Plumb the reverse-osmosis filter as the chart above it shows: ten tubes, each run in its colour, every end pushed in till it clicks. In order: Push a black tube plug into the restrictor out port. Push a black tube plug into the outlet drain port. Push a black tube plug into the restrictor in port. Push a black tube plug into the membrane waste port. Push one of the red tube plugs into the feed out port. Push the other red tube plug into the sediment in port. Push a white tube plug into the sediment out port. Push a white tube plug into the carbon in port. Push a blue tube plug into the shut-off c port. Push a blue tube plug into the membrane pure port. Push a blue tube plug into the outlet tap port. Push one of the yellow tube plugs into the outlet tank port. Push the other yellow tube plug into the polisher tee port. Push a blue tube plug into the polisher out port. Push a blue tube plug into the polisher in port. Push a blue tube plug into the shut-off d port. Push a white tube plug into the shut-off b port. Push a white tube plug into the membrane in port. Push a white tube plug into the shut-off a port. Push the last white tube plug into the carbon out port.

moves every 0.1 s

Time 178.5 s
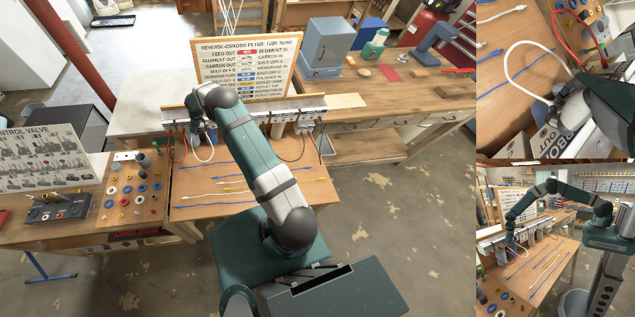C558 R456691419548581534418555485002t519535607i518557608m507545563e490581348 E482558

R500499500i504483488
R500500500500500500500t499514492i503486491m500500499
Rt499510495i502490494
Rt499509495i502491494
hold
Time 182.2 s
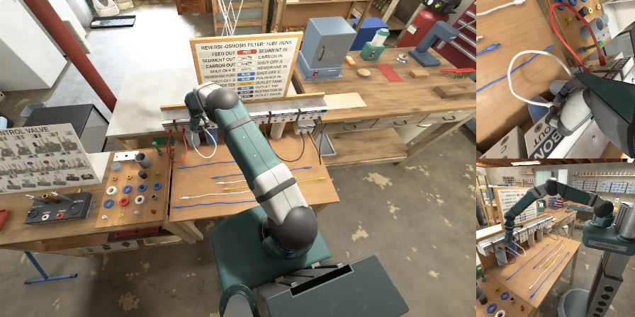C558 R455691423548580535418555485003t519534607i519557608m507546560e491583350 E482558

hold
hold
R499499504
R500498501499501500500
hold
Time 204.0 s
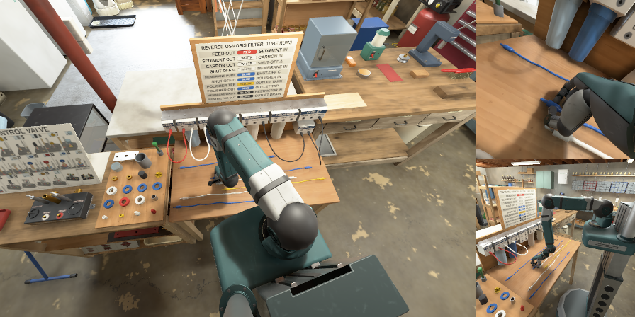C558 R468742373469595495486501599002t520533606i519554608m506544569e488605353 E482558

Rt499513492m500500497
hold
Rm500500497
hold
Rm500500497
hold
R500502501
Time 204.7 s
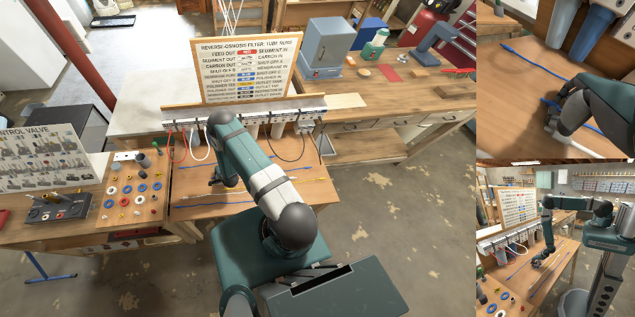C558 R468742373469595495486500599002t520533607i519555608m506544564e489605353 E482558

R500494501m500501499
R500484500499501501500
R501479496496505502500t499512492m500501499
R503479491493509504500t499508494i503486489m500501499
R506479495490514506500t498503496i502489492m500501498
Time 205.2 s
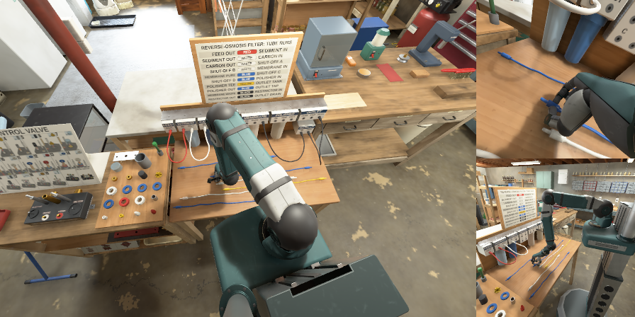C558 R468735371466594493492505600002t520533607i519555609m506545563e489597352 E482558

R510478505488518506500t498502497i502490493m500500499
R514475514487522507500i502489493
R516473519486525507500m500500501
R516471522485527507500t498504497
R516470524485528507500t499506496i501488491
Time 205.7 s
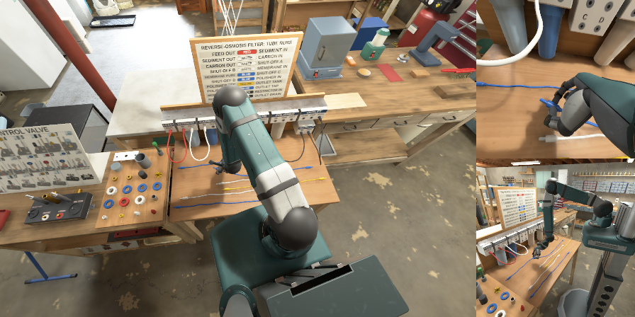C558 R474721377450586489529529591003t519532607i521554608m506545562e497581352 E482558

R517469525486529507500t499508495i501486490
R517470524486529507500t500510493i502484488
R517470525486530506500t500511493i503482487
R516471526487530505500t500513492i504481485
R515475530487529505500
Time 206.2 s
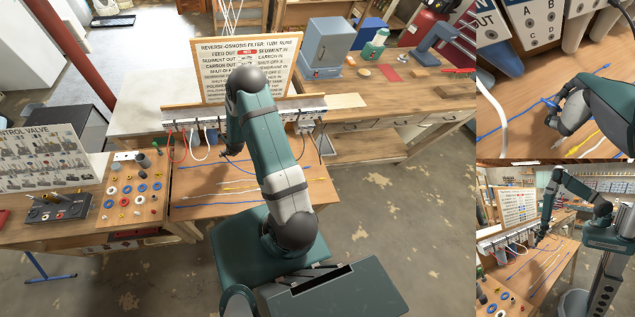C558 R481705390436577499564553555003t519533607i519555609m506545562e506566348 E482558

R512481533488528504500
R508489534489526503500
R504497533490523502500
R501503529492519502500
R499506525494516501500
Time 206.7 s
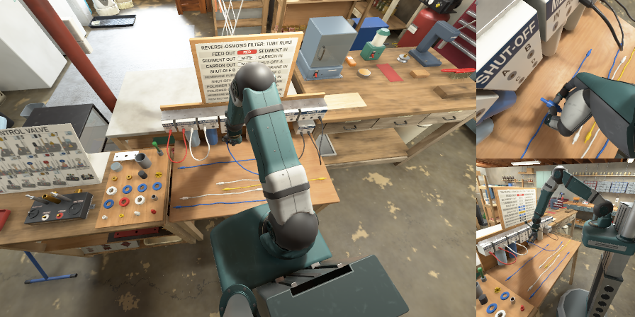C558 R485701407435575514576564512002t519533607i519555609m506545562e510568350 E482558

R499507522496510501500
R499507519498505500500t500509494i504484488
R499505513t499505496i503487491m500500499
R499503507t499501497i502490493
R500501503i503489492
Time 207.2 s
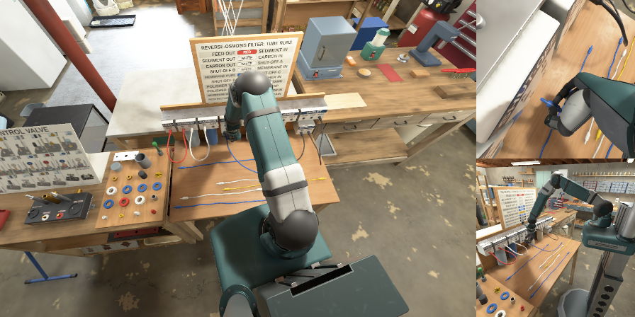C558 R484704415437575517577564502003t519532607i519555609m506545562e509574353 E482558

hold
hold
hold
hold
R500501503502499501500
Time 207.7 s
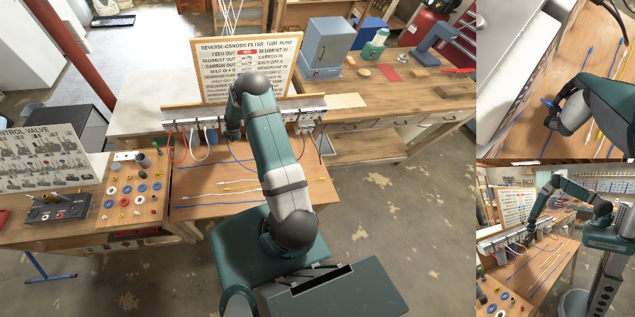C558 R484704415436575517577564502004t518531606i519554608m506545561e510574353 E482558

R500501506504499501500
R501502508505498501500
R501501508505498501500
R500501508504499501500
R499500507
